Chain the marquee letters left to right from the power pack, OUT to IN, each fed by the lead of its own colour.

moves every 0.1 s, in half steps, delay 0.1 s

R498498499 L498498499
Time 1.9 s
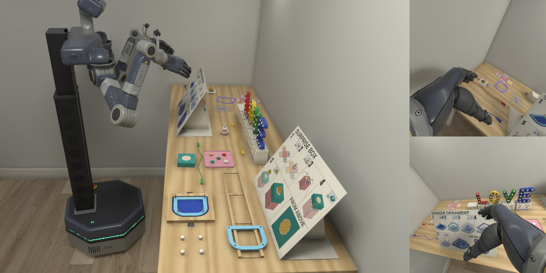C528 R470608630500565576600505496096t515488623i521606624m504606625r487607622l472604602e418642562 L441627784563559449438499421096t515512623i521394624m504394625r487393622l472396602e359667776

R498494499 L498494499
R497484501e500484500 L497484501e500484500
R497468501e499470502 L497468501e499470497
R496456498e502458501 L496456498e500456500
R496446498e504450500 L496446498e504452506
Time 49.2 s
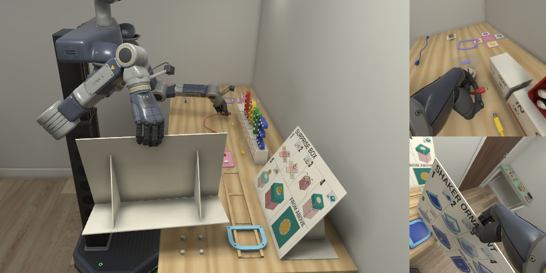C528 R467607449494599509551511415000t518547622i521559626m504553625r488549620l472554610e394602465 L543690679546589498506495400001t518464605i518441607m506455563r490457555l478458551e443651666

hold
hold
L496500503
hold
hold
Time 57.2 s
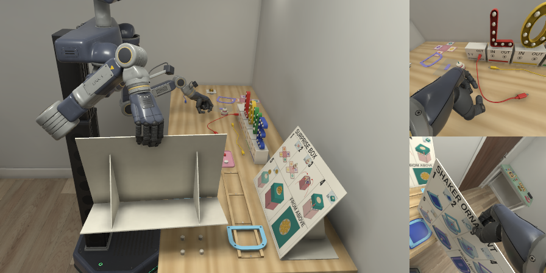C528 R467607449494599509551511415000t518547622i520559626m503553625r488548619l472554610e394601465 L509681663527589463420500440009t517471606i518436608m507456574r490460566l478461559e405665641

hold
hold
hold
B500496500
B500486500
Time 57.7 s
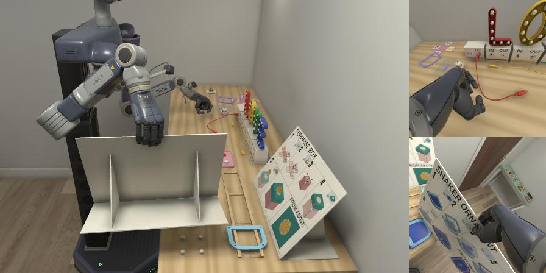C528 R467607449494599509551511415000t518547622i520559626m503553625r488548619l472554610e394601464 L509682662527589463419499441009t517471606i518436608m507456574r490460566l478461559e405665641

B500476501
B500474501
B500482500
hold
hold
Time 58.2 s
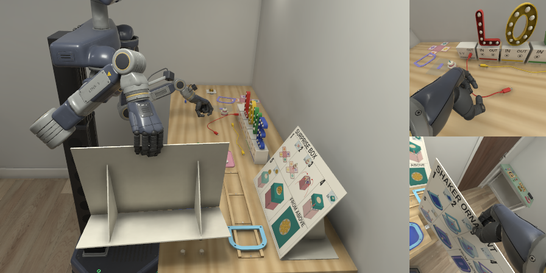C528 R468609436494599510551512415000t518547622i520559626m503553625r488548619l472554610e395601454 L509681650527589464419500441009t517471606i518436608m507456574r490460566l478461559e405665631

hold
hold
Rm501490494
hold
hold
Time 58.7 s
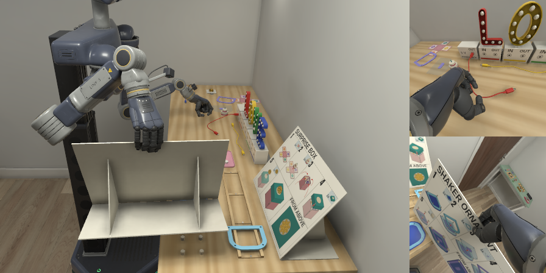C528 R467607440494599509552511415000t518547622i520559625m503553625r488548619l472554610e395601455 L509682653527589463420499441009t517471606i518436608m507456574r490460566l478461559e405665632

hold
hold
hold
L503504495
L508508484
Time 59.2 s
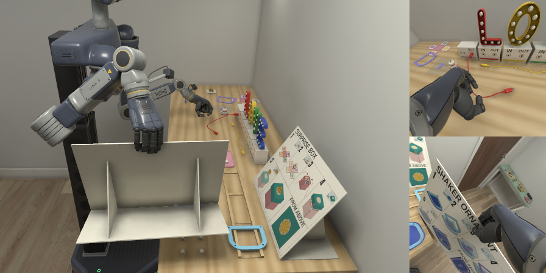C528 R467607440494599509552511415000t518547622i520559625m503553624r488548619l472554610e395601455 L509682653527589463420499441009t517471606i518436608m507456574r490460566l478461559e405665631

L516514472500502500500
R497498501 L524520465500504500500
L529522461
L530524459498504499500
L529528456
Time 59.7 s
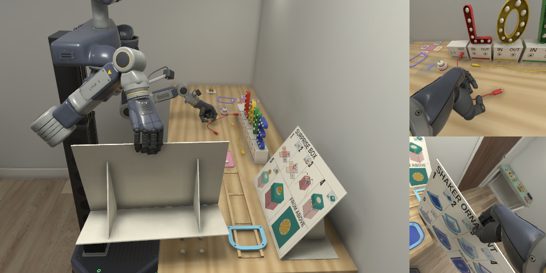C528 R467607440494599509552511415000t518547622i520559625m503553624r488548619l472554610e395602455 L517688642525589462418499443009t517471606i518436608m507456574r490460566l478461559e407664637

L527530460501504498500
L522534466
L515538474
L510532485
L504522496
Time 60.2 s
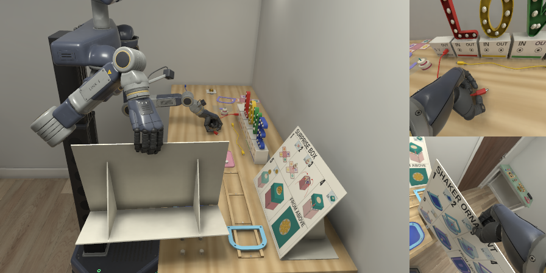C528 R467607439494599509552511415000t518547622i520559625m503553624r488548619l472554610e395602455 L522697634525589462417500445009t517471606i518436608m507456574r490460566l478461559e409664641

L500512500
Rm502489494r500498499
hold
hold
Rm501490495 Lt500495500i500505500
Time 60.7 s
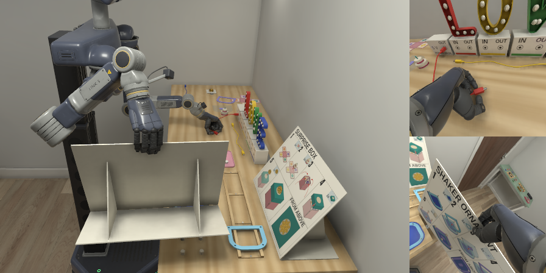C528 R467607439494599509552511415000t518547622i520559625m504553625r488548619l472554610e395602455 L523698633526589462417500444009t517470606i518436608m507456574r490460566l478461559e409664641

L496502503
Li501505500
L499504502i501505500
L499504502t500499500i501505500
Lt500500499i500502498
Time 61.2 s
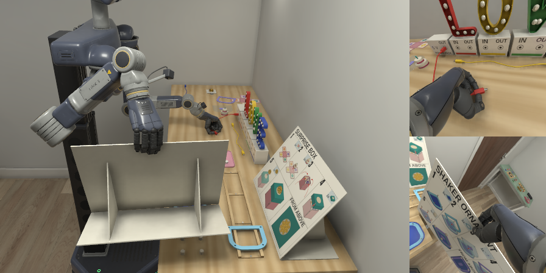C528 R467607439494599509552511415000t518547622i520559625m504553625r488548619l472554610e395602455 L523699633526589462417500444002t518466606i519442608m507456574r490460566l478461559e409664641

L497506501t501493496i501507495m500500498r500500497l500499498
Lt501487493i502512492m500500497l501500497
Lt501486493m500500497r500500497l501499497
Lt501485493i501515492m500500497r500500497l501499498
Li499515492m500500497r500500497l501500498
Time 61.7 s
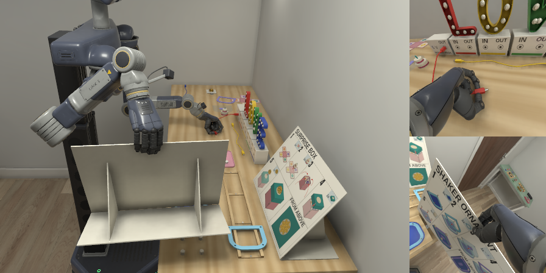C528 R467607439494599509552511415000t518547622i520559625m504553625r488548619l472554610e395602455 L523699633526589462417500444000t518465605i523443607m507456570r490460562l479460556e409664640

Li499515491m500500497r500500497l500500498
L498502504m500500497r500500497l500500498
L498492508
L500478513500498500500t503485492m500500497r500499498l500499498
L503456520498484499500t503487493i503513491m500500497r500499498l500499498
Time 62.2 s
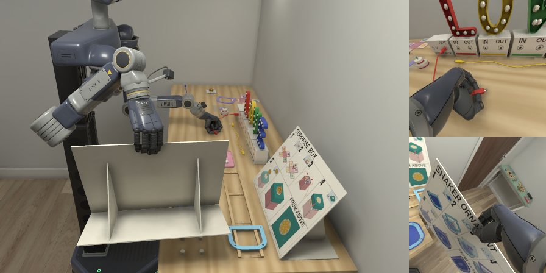C528 R468607440494599509552511415000t518547622i520559625m504553625r488548619l472554610e395602455 L523697634526589462417500444001t517465606i519443608m507456566r490460558l479460553e410664641

L507444526497470501500t502492496i501509494m500500497l500499498
L509446531499456502500t502494497i502507496m500499498r499499498e532492539
L511456541498448504500t501492496i502509495l500499499e542490541
L515468550496444503500t501490495i502510494r500498499e549486536
L519478555497444501500t501489494i502512493e554484532
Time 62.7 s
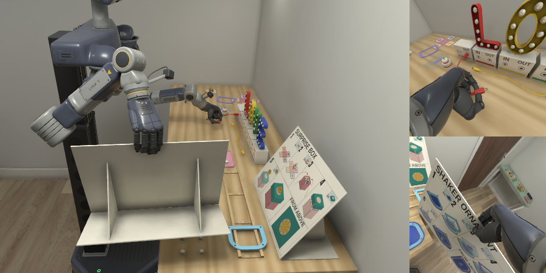C528 R467607439494599509552511415000t518547622i520559625m504553625r488548619l472554610e395602455 L527684644538589474447497415001t518465606i519443608m507455562r490458556l478458551e418662650

L519492556497444501500t502487493i503513492r500499500e556482526
L520502557497444501500t501489494i502512493
L526506556497444501500t501490495i502510494
L531512549497448501500t500494497i501507496
L545522540498462499500
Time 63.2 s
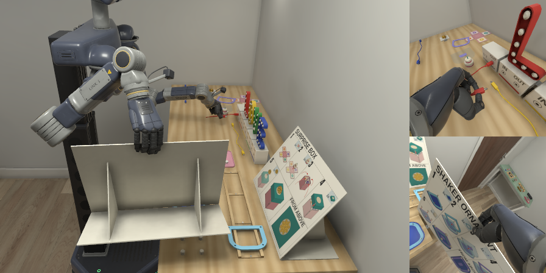C528 R467607439494599509552511415000t518547622i520559625m504553625r488548619l472554610e395602455 L534685660546589494496495400001t518466606i518443608m507455562r490457556l478458551e435656655

L552528531500478500500
L542524519t501493497i502508496
L525516508t501491496i502509495
L509506505t501489495i502511494
L501500503t501494497i501507496
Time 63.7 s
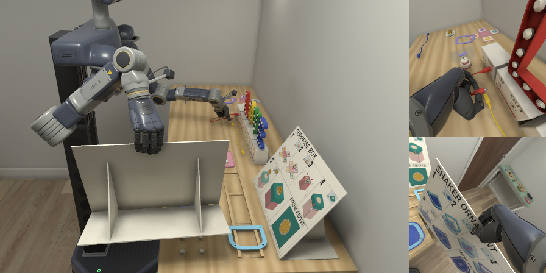C528 R468607439494599509552511415000t518547622i520559625m504553625r488548619l472554610e395602455 L544690664546589498506495400001t518466606i518443608m507455562r490457556l478458551e445651655

hold
L497500501
hold
hold
hold
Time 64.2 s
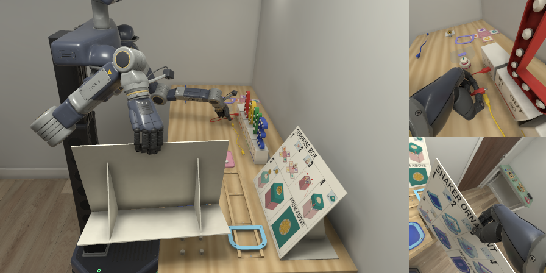C528 R467607439494599509552511415000t518547622i520559625m504553625r488548619l472554610e395602455 L544690664546589498506495400002t518466606i519443608m507455562r490457556l478458551e445651655

hold
hold
L513498500
L526498497498498499500
L527498500
